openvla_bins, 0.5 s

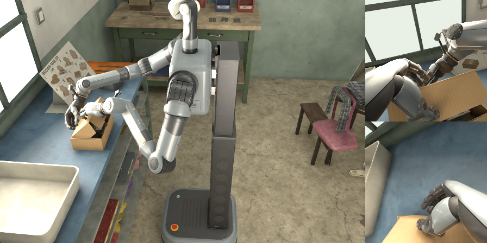R -560 20 1729, 30 84 -45, -78 49 40, 22, tips 18 28 123, 25 66 125, 6 66 124, -14 67 121. L -436 -38 1672, -17 37 91, 97 22 10, 61, tips 17 -8 124, 27 -85 125, 6 -85 125, -16 -86 121. Base. Camera 1981, -2 -79 -61

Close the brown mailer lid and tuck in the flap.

128 128 128 128 127 129 62 127 128 128 128 128 128 128 128 128 128 128 128 120 146 142 132 118 142 163 128 129 128 128 127 128 128 127 128 128 128 128 128 128 128
